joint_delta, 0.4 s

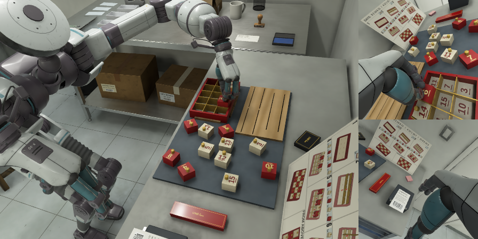R joints 139 81 -63 120 -91 95 -142, 590 -416 284, -1 0 -100, 100 0 -1, 119, tips 21 -14 152, 30 130 154, 6 130 155. L joints 141 65 -97 108 101 -58 -4, 736 259 88, -2 -1 -100, -69 72 1, 0, tips 22 -48 153, 34 -67 154, 9 -69 154. Torso joints 273. Base. Camera 957 -644 765, -33 69 -65, 93 36 -9

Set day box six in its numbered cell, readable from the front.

Rt500500500 L491502499503493508500500t500493498i499502499m500504498 B500500500
